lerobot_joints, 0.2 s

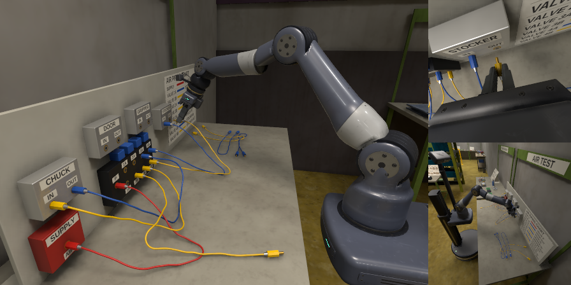R joints 28 51 47 16 56 -35, 692 -281 177, 49 0 -87, 1 -100 0, 13. Torso joints 505. Base. Camera 343 639 458, 21 -91 -37, -97 -22 0
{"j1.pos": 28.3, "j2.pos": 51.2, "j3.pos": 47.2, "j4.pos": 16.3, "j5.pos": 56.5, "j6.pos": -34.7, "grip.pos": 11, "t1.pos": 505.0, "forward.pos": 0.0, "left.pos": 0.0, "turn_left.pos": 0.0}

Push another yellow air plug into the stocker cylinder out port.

{"j1.pos": 28.4, "j2.pos": 53.1, "j3.pos": 43.7, "j4.pos": 16.1, "j5.pos": 57.9, "j6.pos": -34.3, "grip.pos": 0, "t1.pos": 505.0, "forward.pos": 0.0, "left.pos": 0.0, "turn_left.pos": 0.0}
